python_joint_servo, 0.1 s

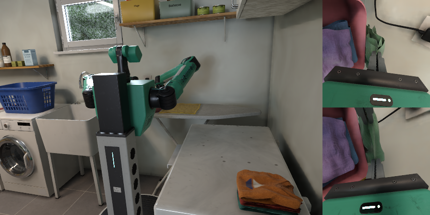R joints 116 17 -122 92 -128 39 7, 766 10 170, 78 28 -56, 58 -1 81, 2. L joints 101 37 -102 97 50 -47 -18, 772 122 165, 78 -25 -57, 59 -1 81, 2. Torso joints 556. Base. Camera -1142 -583 551, 92 28 -26, 28 -96 -6
right.servo_j([2.016, 0.289, -2.127, 1.600, -2.237, 0.688, 0.120])
right.gripper.move(0.002)
left.servo_j([1.759, 0.653, -1.776, 1.697, 0.881, -0.822, -0.313])
left.gripper.move(0.002)
torso.move(0.556)
base.move(0.000, 0.000, 0.000)

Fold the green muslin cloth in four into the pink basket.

right.servo_j([2.015, 0.312, -2.114, 1.676, -2.268, 0.732, 0.162])
right.gripper.move(0.005)
left.servo_j([1.752, 0.680, -1.770, 1.770, 0.862, -0.859, -0.274])
